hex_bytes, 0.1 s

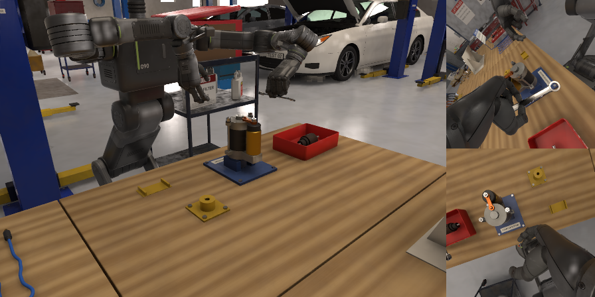R -63 243 1103, 37 62 69, -9 76 -64, 59, tips 15 10 124, 24 84 125, 6 84 125, -10 40 66, -21 39 60. L 185 292 1138, 0 100 0, 79 0 61, 2, tips 18 -34 107, 19 -56 107, 7 -44 64, -10 -42 58, -22 -41 52. Base. Camera 1312, -1 39 92, 100 2 0

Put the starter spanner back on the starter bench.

77782A77077D6DD71460A80080080080080080080080080080080080080080080077588F7E67EB7FC6F8FE8800800800800800800800800800800800800800800800800800800
